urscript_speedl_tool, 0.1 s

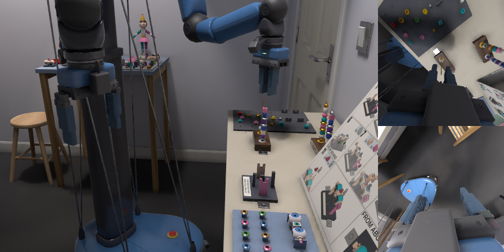R -186 236 603, 0 100 0, -61 0 -80, 94. L 229 252 954, 0 100 0, 59 0 -81, 21. Base. Camera 403, 0 36 93, 100 1 0

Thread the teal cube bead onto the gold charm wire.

speedl(in_tool([0.000, 0.000, 0.000, 0.00, 0.00, 0.00]), a=5) # right
rq_move(0) # right
speedl(in_tool([0.163, -0.058, 0.051, -0.02, -0.01, 1.11]), a=5) # left
rq_move(199) # left
set_base([0.000, 0.000, 0.00])
